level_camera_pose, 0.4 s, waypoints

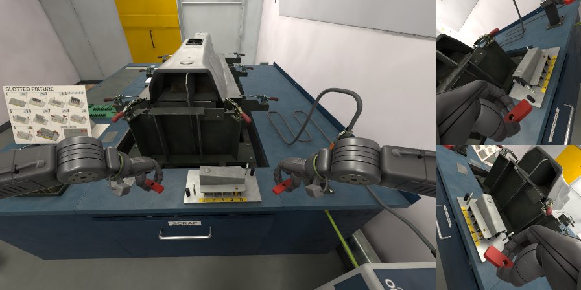R 188 391 286, 0 100 0, -50 0 87, 15, tips 12 25 104, 19 52 105, 6 53 105, -8 36 47, -18 36 43. L -188 391 288, 0 100 0, -50 0 -86, 15, tips 13 -25 104, 21 -53 105, 5 -52 105, -9 -36 47, -18 -35 42. Base. Head 0 40. Camera 1328, 0 65 76, 100 0 0
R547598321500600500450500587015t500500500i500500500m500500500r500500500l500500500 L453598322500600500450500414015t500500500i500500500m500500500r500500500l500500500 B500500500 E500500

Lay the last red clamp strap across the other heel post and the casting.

R547598321500600500451500587000t502517494i499491497m499493497r500498501 L453598322500600500450500414001t502483494i499507498m500510496 B504466501 E501500
